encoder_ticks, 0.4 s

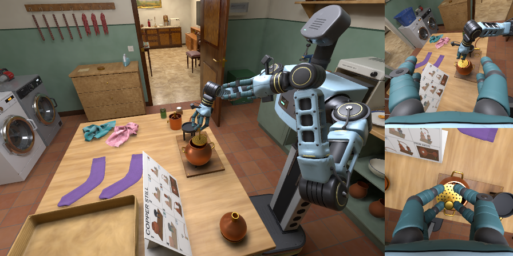R joints 43 36 -40 111 47 -97 120, 523 -151 305, 37 12 -92, 31 -95 0, 14, tips 19 -15 131, 19 15 131, -19 15 129, -19 -15 129. L joints 56 39 -11 134 -96 89 -92, 412 90 602, 51 -73 -46, -86 -42 -28, 112, tips 19 66 131, 19 -66 131, -19 -66 131, -19 66 131. Torso joints 812. Base. Camera 653 667 867, -10 -82 -57, -99 14 -2
2542,2456,1589,3315,2577,949,3413,14,19,-15,131,19,15,131,-19,15,129,-19,-15,129,2687,2495,1926,3572,955,3060,1007,112,19,66,131,19,-66,131,-19,-66,131,-19,66,131,812,0,0,2048

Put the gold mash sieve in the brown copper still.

2524,2485,1605,3313,2575,962,3420,15,19,-16,131,19,15,131,-19,4,124,-19,-4,124,2688,2495,1926,3572,955,3060,1007,112,19,66,131,19,-66,131,-19,-66,131,-19,66,131,812,0,0,2048
